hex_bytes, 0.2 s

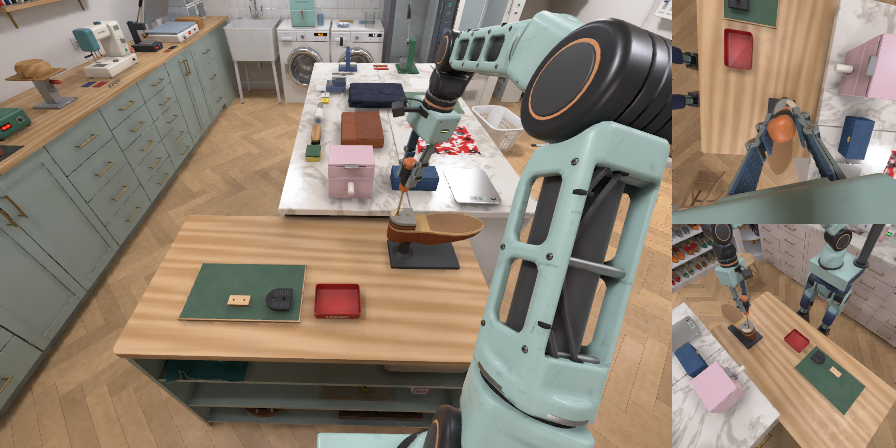R 181 425 619, -15 99 8, -35 -13 93, 31. Base. Camera 765, 0 69 72, 100 0 0

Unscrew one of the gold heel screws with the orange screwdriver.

7FF80B7FC8C0810493FFF800800800
